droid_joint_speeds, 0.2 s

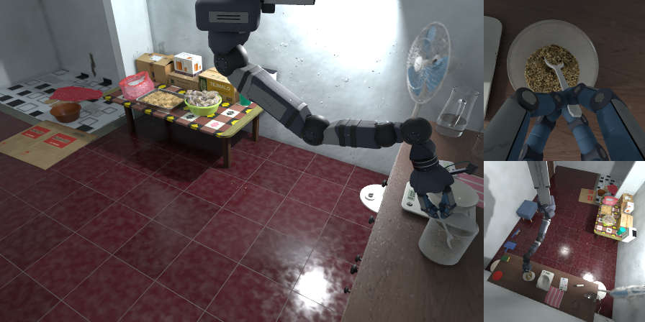R joints 31 57 58 1 -84 121, 591 -353 549, 44 -26 -86, -82 -50 -27, 0, tips 0 -3 143, 7 0 145, -4 6 145, -9 -1 145. Torso joints 307. Base. Camera 62 -1000 1172, -2 81 -59, 100 3 2

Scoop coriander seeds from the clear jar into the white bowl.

[-0.04, -0.51, 0.94, 0.20, 0.00, -0.17, 1.00, 0.000, 0.000, 0.000, -0.010, -0.003, -0.015, 0.006, 0.004, 0.022, 0.000, 0.000, 0.000, 0.000, 0.000, 0.000, 0.00]
